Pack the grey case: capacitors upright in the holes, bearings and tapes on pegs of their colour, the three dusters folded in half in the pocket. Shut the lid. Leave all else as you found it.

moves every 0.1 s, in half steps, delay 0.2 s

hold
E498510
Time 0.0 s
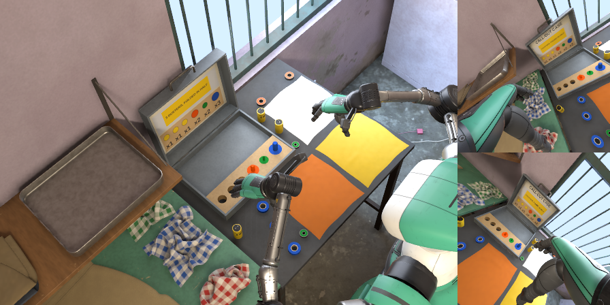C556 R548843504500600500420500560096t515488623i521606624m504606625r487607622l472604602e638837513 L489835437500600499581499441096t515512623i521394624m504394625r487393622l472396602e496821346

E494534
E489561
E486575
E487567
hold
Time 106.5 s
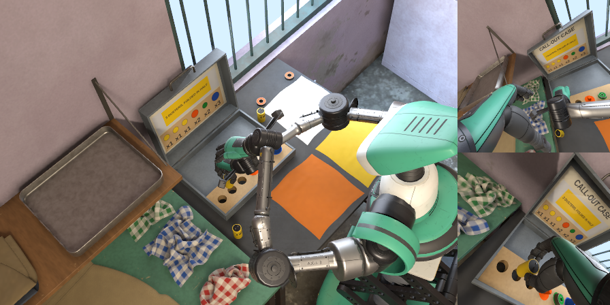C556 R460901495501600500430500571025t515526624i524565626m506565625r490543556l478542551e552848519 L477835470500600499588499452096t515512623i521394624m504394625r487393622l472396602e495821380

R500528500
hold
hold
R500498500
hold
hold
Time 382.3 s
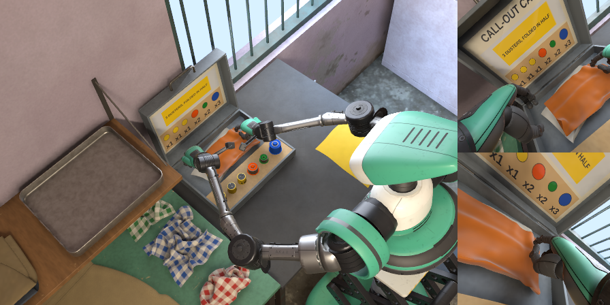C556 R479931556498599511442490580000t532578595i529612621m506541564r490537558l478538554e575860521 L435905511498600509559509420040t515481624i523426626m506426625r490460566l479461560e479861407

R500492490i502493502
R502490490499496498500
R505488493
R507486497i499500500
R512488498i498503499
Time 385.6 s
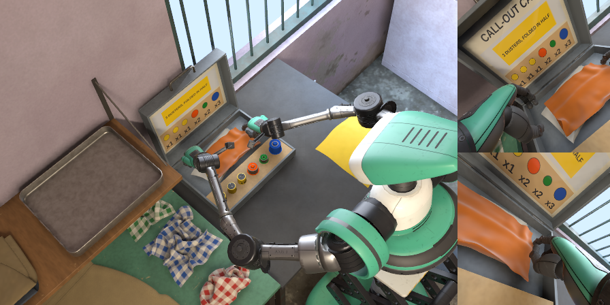C556 R486930557499599510440491579000t532578595i528610622m506541564r490537558l478538554e583859528 L435905511498600509559509420040t515481624i523426626m506426625r490460566l479461560e479861407

R500506500i501500500
R500500500
hold
Ri501499500
hold
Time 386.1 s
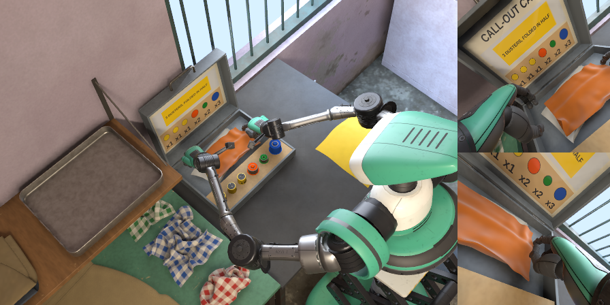C556 R486931557499599511440491579000t532578595i529610621m506541564r490537558l478538554e583859528 L435905511498600509559509420040t515481624i523426626m506426625r490460566l479461560e479861407

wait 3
R500502500
R500504500
hold
R501504502
R501506502
hold
hold
R500506500
hold
R501506502
R501506502
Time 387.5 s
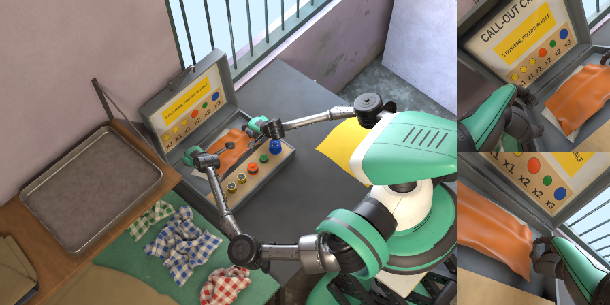C556 R486931557498599511440490579000t532578595i528610621m506541564r490537558l478538554e583860528 L435905511498600509559509420040t515481624i523426626m506426625r490460566l479461560e479861407

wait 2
R500506503
R498506504i501499501
R498506507
R496506508
R496508508499500496500i502502499
R496508508
R498506510i501504499
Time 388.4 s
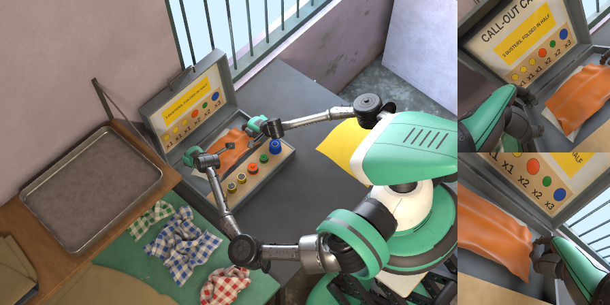C556 R485931558498599511440489579000t532578595i529606623m506541564r490537558l478538554e582860527 L435905511498600509559509420040t515481624i523426626m506426625r490460566l479461560e479861407

R496504508i501503499
R495502507i500501500
R498502507i500501500
R498504507i499500500
hold
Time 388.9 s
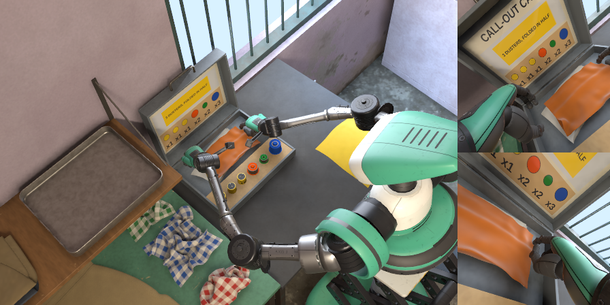C556 R483931560499599511440490579000t532578595i530611621m506541564r490537558l478538554e580860526 L435905511498600509559509420040t515481624i523426626m506426625r490460566l479461560e479861407

R500502503
hold
Ri499499500
hold
Ri499498501
R502492499i499498501
R503480497498502501500
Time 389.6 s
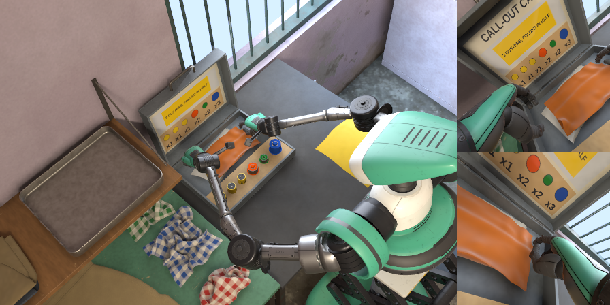C556 R483931561499599511440490579000t532578595i529611621m506541564r490537558l478538554e580860525 L435905511498600509559509420040t515481624i523426626m506426625r490460566l479461560e479861407

R506472495497500500500
R511470494495496497500
R515472493491488495500
R521476494488482492500
R525480493486480489500
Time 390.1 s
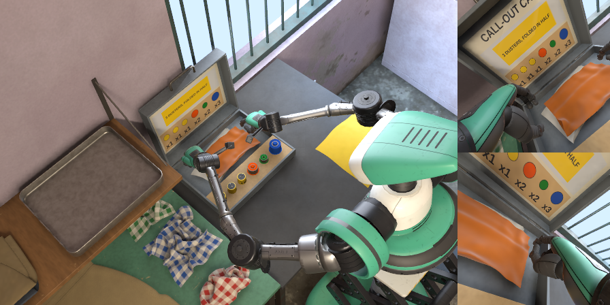C556 R485925559500600507437495577000t532578595i528609622m506541564r490537558l478538554e584856530 L435905511498600509559509420040t515481624i523426626m506426625r490460566l479461560e479861407

R528484493484478490500
R528488493484478490500
R526494494484478490500
R522498492482480491500
R519500492481482492500
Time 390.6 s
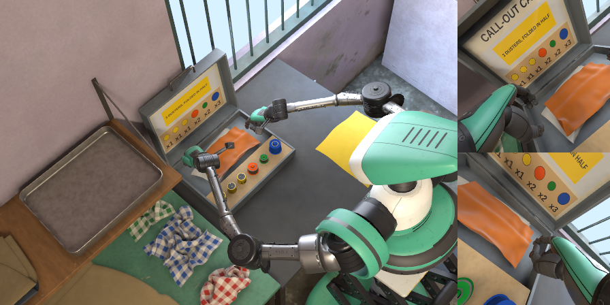C556 R493921557510599495423511562000t532578595i528609622m506541564r490537558l478538554e590854535 L435905511498600509559509420040t515481624i523426626m506426625r490460566l479461560e479861407

R519502495484482493500
R518504493484484493500
R515504493487486493500
R511504494489488493500
R506500498493492498500
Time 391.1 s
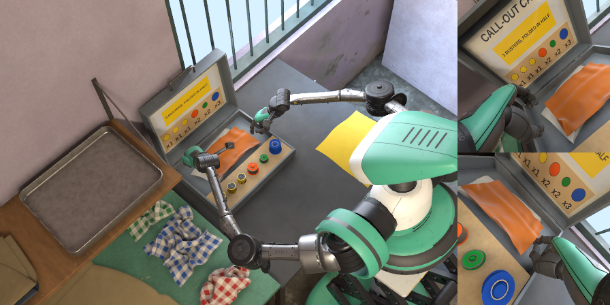C556 R498922554518597482415524547000t532578595i528609622m506541564r490537558l478538554e592854536 L435905511498600509559509420040t515481624i523426626m506426625r490460566l479461560e479861407

hold
hold
R500500500
hold
R499502498
R499504498
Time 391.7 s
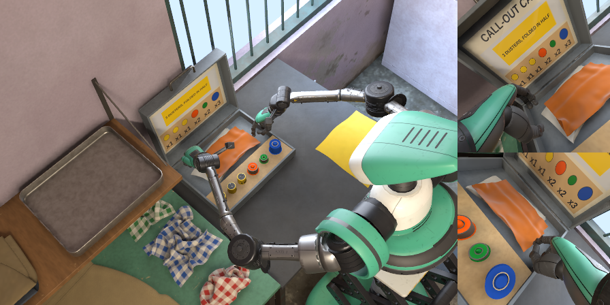C556 R498922554520596480414527543000t532578595i528609622m506541564r490537558l478538554e592855536 L435905511498600509559509420040t515481624i523426626m506426625r490460566l479461560e479861407

R500506497
R499506496
R497506497
R497504497
R499502498
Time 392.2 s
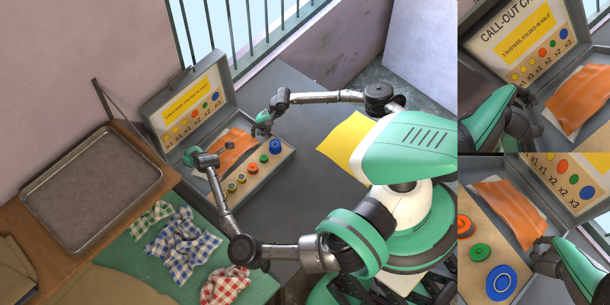C556 R498924553520596480414527543000t532578595i528609622m506541564r490537558l478538554e591855535 L435905511498600509559509420040t515481624i523426626m506426625r490460566l479461560e479861407

hold
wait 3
R502502499
R502504499
R500506500
R499504498
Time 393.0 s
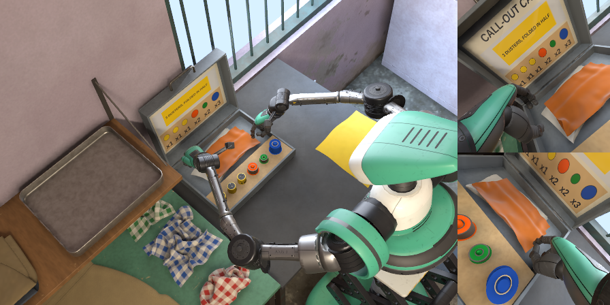C556 R498925553520596480414527543000t532578595i528609622m506541564r490537558l478538554e591856535 L435905511498600509559509420040t515481624i523426626m506426625r490460566l479461560e479861407

R500500500i500501500
hold
Ri501501500
Ri501501499
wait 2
Ri500502499
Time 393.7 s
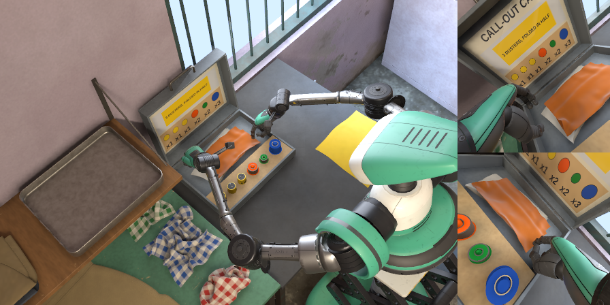C556 R498925553519596480414526543000t532578595i529609621m506541564r490537558l478538554e591856535 L435905511498600509559509420040t515481624i523426626m506426625r490460566l479461560e479861407

R500500497
R500502497
Ri500501500
R502504499
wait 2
R500506500
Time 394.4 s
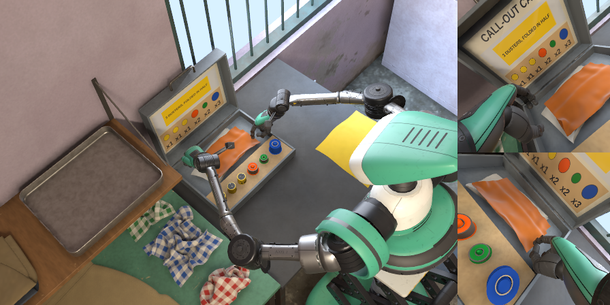C556 R498925553519596480414526543000t532578595i529610621m506541564r490537558l478538554e591856535 L435905511498600509559509420040t515481624i523426626m506426625r490460566l479461560e479861407

Ri501500500
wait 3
R503506497
R505504496
R505504493499500496500
R506504492
